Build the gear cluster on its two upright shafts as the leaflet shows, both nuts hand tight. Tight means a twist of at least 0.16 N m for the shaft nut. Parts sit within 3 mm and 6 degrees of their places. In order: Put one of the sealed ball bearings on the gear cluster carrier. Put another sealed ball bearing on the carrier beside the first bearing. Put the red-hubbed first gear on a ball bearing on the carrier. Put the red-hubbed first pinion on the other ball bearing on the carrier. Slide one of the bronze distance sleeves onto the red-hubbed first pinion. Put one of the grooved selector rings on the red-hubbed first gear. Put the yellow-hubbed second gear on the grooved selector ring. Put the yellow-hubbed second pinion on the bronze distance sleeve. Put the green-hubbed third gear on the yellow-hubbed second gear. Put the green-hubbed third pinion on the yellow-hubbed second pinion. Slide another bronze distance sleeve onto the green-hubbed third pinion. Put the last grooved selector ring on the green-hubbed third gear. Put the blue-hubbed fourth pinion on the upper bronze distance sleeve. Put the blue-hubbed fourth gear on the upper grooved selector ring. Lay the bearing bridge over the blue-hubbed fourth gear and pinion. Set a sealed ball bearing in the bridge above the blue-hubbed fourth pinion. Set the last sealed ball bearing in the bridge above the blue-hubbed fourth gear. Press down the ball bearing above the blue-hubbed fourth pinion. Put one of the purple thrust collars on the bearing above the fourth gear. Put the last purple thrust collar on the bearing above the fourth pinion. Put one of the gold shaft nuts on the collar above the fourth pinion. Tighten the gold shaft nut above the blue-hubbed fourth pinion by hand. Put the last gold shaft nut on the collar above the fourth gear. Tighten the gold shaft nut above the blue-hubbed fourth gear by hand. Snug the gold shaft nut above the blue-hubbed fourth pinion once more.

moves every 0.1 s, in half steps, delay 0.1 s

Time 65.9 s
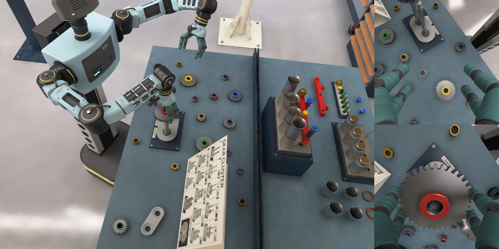C557 R483762440500600501436500577099t521440632i519555632m481555632r481442633e420718398 L510738514469586461422500562080t519548631i519452631m481451631r481548631e481723587

R492576494510500487500t494526503i505460499m504459498r505536501e474542471 Le503502499
R489566491525500467500i505460499m505460498r505536501e440554443
R485556489542500451500i505460499m505459498r505536501e403564422
R484560486547500444500i505459499m505459498r505536501e384572422
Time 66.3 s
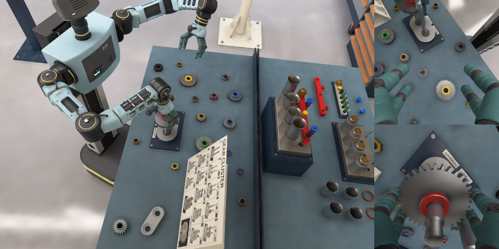C557 R483774441512599509436501577099t521440632i519556632m481554632r481443633e415726393 L510738514468586461422500562080t519548631i519452631m481451631r481548631e481723587

R482584486544500450500t498526504i500460499r500539501e384578440
R486604487532500466500e415576469
R492604494520500480500e451560492
R495588502t500526492i500465484m500475486r500527485e479540502
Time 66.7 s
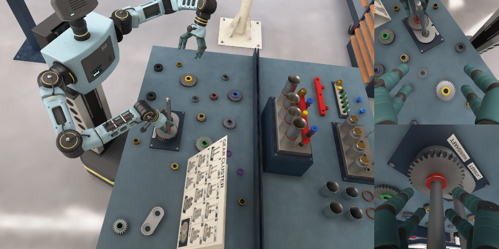C557 R482788439538587531436500577048t519461636i519525633m481518631r481477635e397738383 L510738513469587461422500563080t519548631i519452631m481451631r481548631e482723587

R496560505t500524491i500475486m500480488r500521487
R496536500t500508496i500494497m500499499r500503496
Rt501478504i500527508m500534510r500469507
R498528495t501464502i500550505m500557507r500449504
